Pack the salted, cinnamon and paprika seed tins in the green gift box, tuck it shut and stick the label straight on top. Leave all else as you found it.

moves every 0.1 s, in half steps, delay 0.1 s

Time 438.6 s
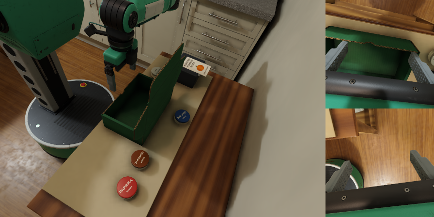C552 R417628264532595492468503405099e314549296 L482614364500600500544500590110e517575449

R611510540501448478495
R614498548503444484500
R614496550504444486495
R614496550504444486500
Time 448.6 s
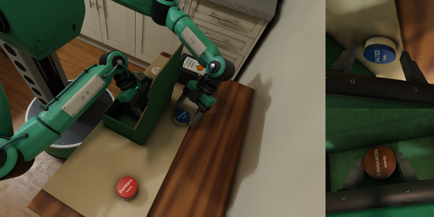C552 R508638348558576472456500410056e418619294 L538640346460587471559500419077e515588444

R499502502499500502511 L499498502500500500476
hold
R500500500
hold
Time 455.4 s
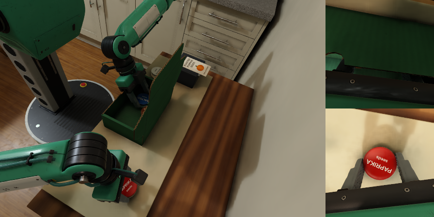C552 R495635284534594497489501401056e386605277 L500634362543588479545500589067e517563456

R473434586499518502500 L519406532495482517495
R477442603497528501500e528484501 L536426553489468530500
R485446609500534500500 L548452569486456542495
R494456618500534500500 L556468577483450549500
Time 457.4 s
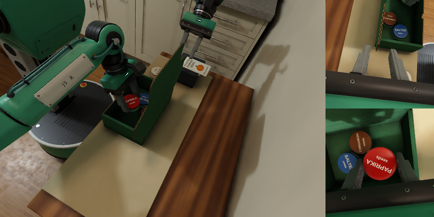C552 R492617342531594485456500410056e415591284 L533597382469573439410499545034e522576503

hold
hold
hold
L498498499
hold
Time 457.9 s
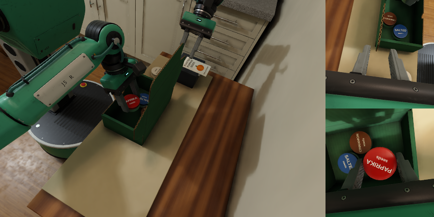C552 R492617342531594485456500410056e415591284 L533598382469573439411500545034e522576503

hold
L497498501
hold
R497516501
R497548501500498500500
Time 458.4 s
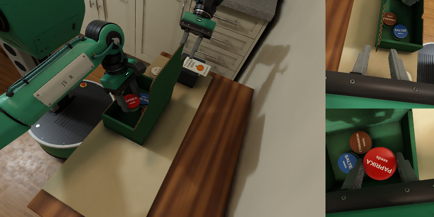C552 R492619342531594485456500410056e414592284 L533598382469573439411500545034e522576502

R497572501
R496580498
R498570499
R497552501
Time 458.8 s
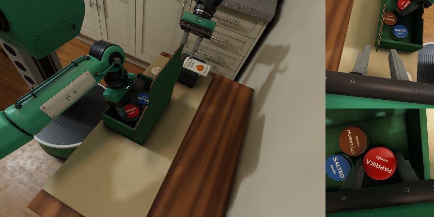C552 R492635342531594486457500410056e411600284 L533598382469573439411500545034e522576502

R497530501500500500511
R497512501
R500502500
hold
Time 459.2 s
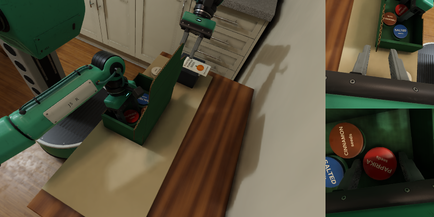C552 R492639342530594486457500410067e411602284 L533598382469573439411500545034e522576502

hold
hold
R497458501
R497418501500498500500e514462497
R496396494500492500500e508444492
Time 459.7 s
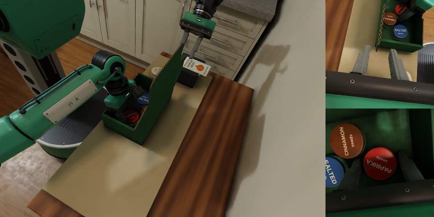C552 R492633342531594486457500410067e412598284 L533598382469573439411500545034e522577502

R496394485499482502493
R493392466498464504500
R491398450498448504487
R492404438498436505500
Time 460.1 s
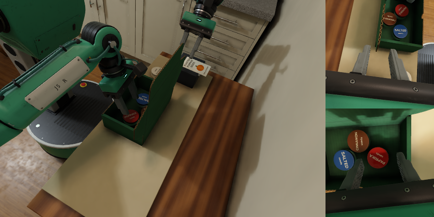C552 R491611337531595491476498403053e408587280 L533598382469573439411500545034e522577502

R495414437499430506491
R500426439499428506500
R506436441498428505492
R512448447496426505500
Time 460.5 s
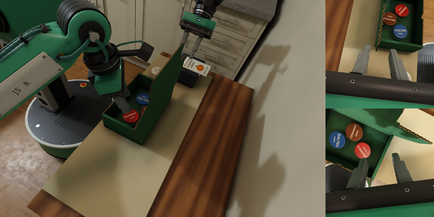C552 R491594323528596506527498404036e403581278 L533598382469573439411500545034e522577502

R517462451495428507500e516472507
R522478455497428507500e520460509
R522490459498430505500e519460511
R522498466498434504500e521464511 Le500500496
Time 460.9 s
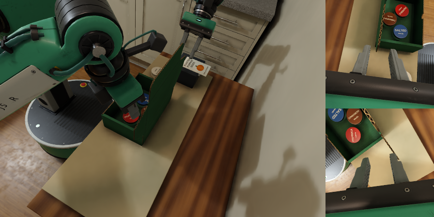C552 R496587311515597517576499435036e406574280 L533598382469573439411500545034e522577502

R518502473497446503497e525474513
R510500487497468501497
hold
hold
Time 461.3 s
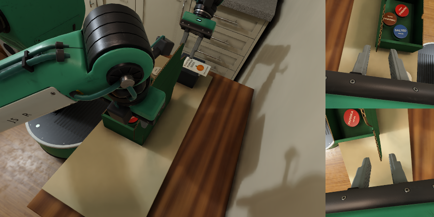C552 R499588307509598519591500458033e409571282 L533598382469573439411500545034e522576503

hold
hold
hold
R500528504500502500496 L495518482500500500495
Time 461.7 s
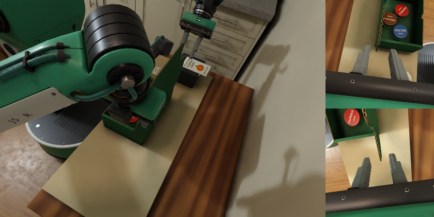C552 R499588307509598519590500457033e409571282 L533598382469573439411500545034e522576503

R499554508500502500485 L488538467500500500484
R500562509 L486544461
R500546509500500500482 L487534470500498500482
R500526509 L489518484
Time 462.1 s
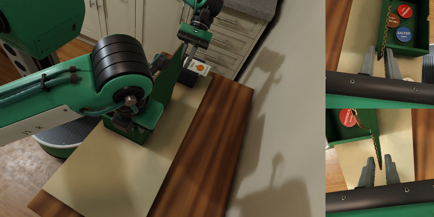C552 R499599309509598519590500456003e408576280 L531605375469573439410499544003e523580497

hold
hold
R503510503499502502500 L496508494500500500500
R498510505500510500500 L491506496500490500500
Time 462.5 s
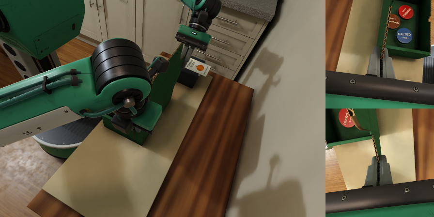C552 R499599309510598519589500455002e408577280 L531605375470573438410500543002e523580497

R492510509500524500500 L486506498500474500500
R486510516500546500500e477498492 L481508498501454498500
R482510521499566502500 L475508498501436498500e491454535
R480510526501572503500 L471508496502428501500
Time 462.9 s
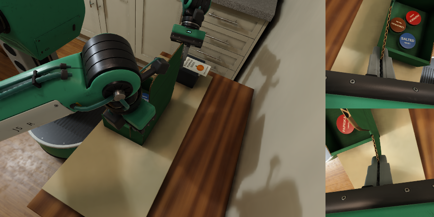C552 R496599311516598514571499430002e402575279 L528606376492573432401501513002e521574505

R484510528501568503500 L470508493502430501500
R487510529501568503500 L471508492502430501500e501466472
R491510531501572503500 L473506488501430503500
R495508533501574503500 L474506484501428503500
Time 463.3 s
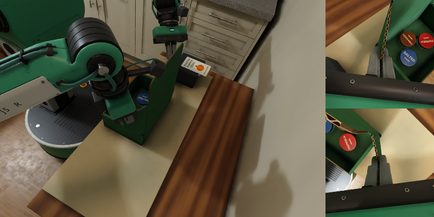C552 R493599316522597505526499404002e400574278 L522606375527572437408501461002e521565502

R496508533503576503500 L476506481501426503500
R500508535503578503500 L477506479499424502500
R500510535502574501500 L478506480498428499500e492472379
R499512532500564496500 L481508483495436496500
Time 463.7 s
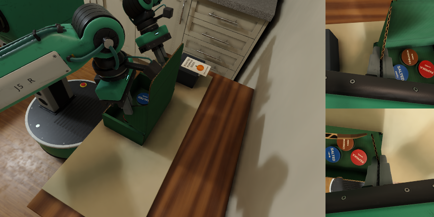C552 R493599323523597493470500404002e404572280 L518606371558571460443500418002e521559479

R490520528495546482500 L480514491488454484500
R481528524488528468500 L480520500482472470500
R471538520481512459500 L477526507478488460500
R469544517478504455500 L475530511476496455500e490504452
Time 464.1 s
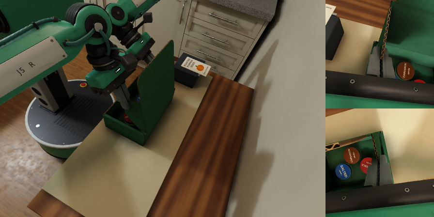C552 R490603328542588478450502414002e400574278 L513610371579552467464497407002e519560465

R472542514481502459500 L478528510480500456500e481482444
R481534509486502468500 L484520506486500468500e479476447
R489522506492500483500 L491512505491500481500e487486466
R496510505497500497500
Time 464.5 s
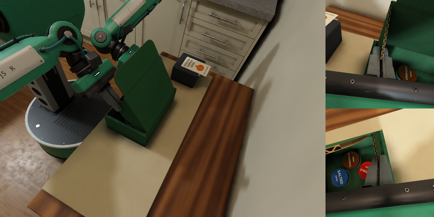C552 R485609330563571468451505413002e393580275 L510614372589526463463495407002e515556454

hold
hold
L497496501
hold
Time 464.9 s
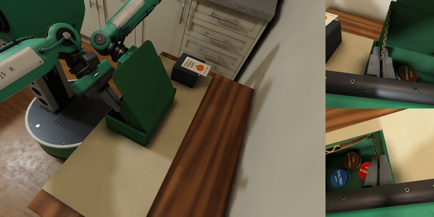C552 R485609330563571468450505413002e393580275 L510614372589525463463495407002e515556454

R499498502500500500500
hold
hold
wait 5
R499498502500500500522
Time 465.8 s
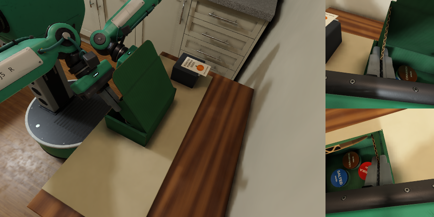C552 R485609330563571468451505413002e392580275 L510614372589526463463495407002e515556454

R499502502499500502500
R499504502499502502500
hold
R497496503499498502500
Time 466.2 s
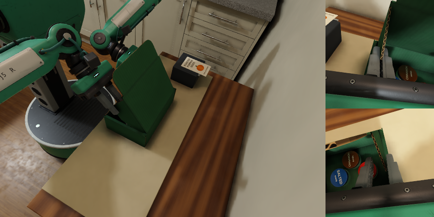C552 R485610330562572468450505414024e393580275 L510614372589526463463495407002e515556454

R483484504495490502500
R471470507492486503500
R456452516492486503500
R453440523495490507497
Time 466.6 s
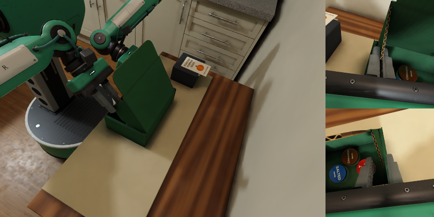C552 R479604331563572470457500410024e389577275 L510614372589526463463495407002e515556454

R471432527504496517500
R496426529512500527493e544446515
R510416533520502535500e563438525
R517410536520502539493e575438533
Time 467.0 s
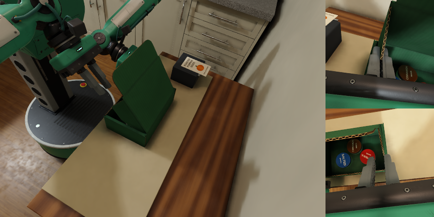C552 R476591336553581475459498409017e396566277 L510614372589526463463495407002e515556454

R531416538519502537500e574428541
R549430537518502534497e567420547
R565464537515502531500e574444550
R571500538513502525500e574464550
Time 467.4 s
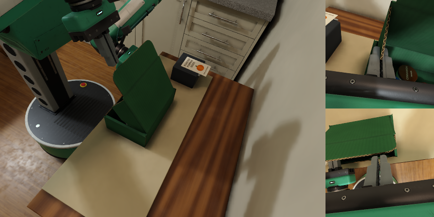C552 R485575343528595487458500409003e411551287 L510614372589526463463495407002e515556454

R562526534510502522500e562478542
R536534527509502515500e544496528
R503530523504500506500
R479524517499500497500
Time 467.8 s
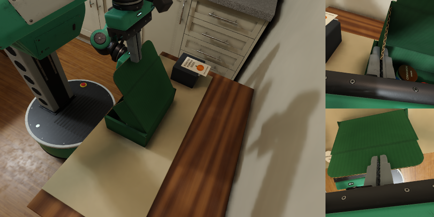C552 R496581350513599493456500410003e420549293 L510614372589526463463495407002e515556454

R469526515497500492500
R469530515497500492500
R475538513495500491500
R480544511493500490500
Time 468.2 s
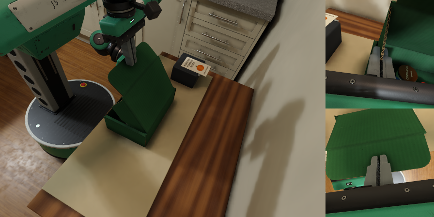C552 R490588353519598491457500410003e417551290 L510614372589525462462495407002e515556454

R488548508494500489500
R496548505495500487500
R503544499493500486500 L499498502501500503500
R505534498494500489500
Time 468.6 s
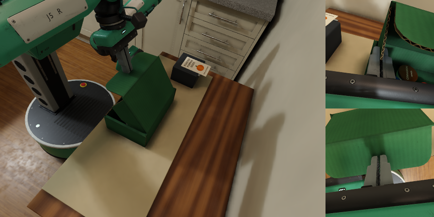C552 R488596353528595487456500410003e416555288 L510615372589525463463495407002e515556454

R504520500496500494500 L499496502
hold
hold
L499496502500500500522
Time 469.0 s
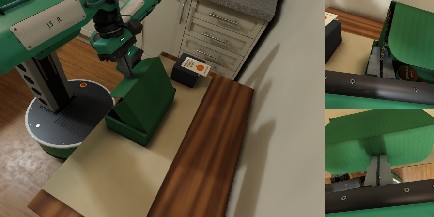C552 R489599353532593484456500410003e416556288 L510615372589526463463496407002e515556454

hold
L499498502e495488496
Le492486492
hold
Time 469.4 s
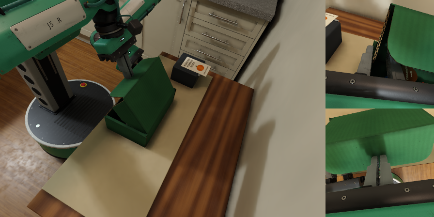C552 R489599353532594485457500410003e416556288 L510614372589526463463496407024e514554453

L490502509505508502500e497482507
L476506520512516507500e497466523
R500502500e498498499 L465510530520518515500e500468535
L456512535523516523500e504478541
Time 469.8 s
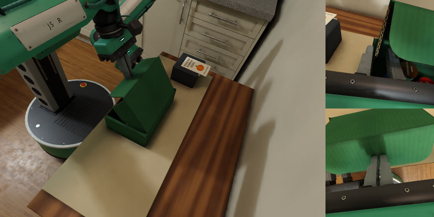C552 R489599353532594485457500410003e415556288 L507616375585532458456500410024e514548457

L462508542523514523500
L478504549522514519496
L507494560515510511500
L531480568507504505497e507480604
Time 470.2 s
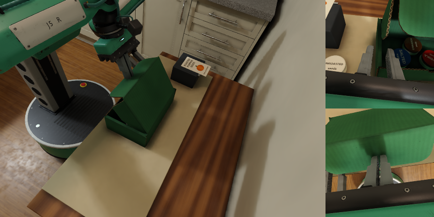C552 R489599353532594485457500410003e415556288 L501616386574551456446507416020e515544471

L555476555507500514500e501478618
L576476525511500529495e493480617
L590476494517500547500e489484591
L593474471521500557497
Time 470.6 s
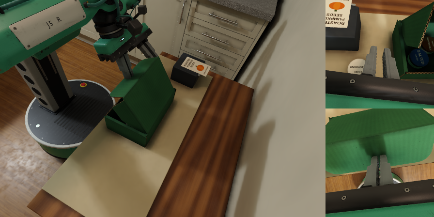C552 R489599353531594484456500410003e415556288 L517612392562568461444503417012e514540494

L587472451522502564500
L572474435521502566500
L548480421521502566500
L525486413520502563500
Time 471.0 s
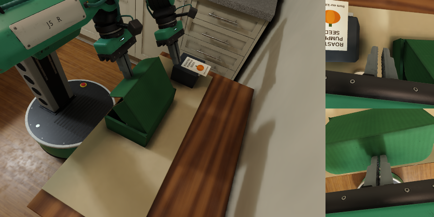C552 R489599353531594485456500410003e415556288 L533607379522594474446490416008e516543485

L499490402519502561500
L471496396519502556503
L447500392517500551503
L433506394516500544496
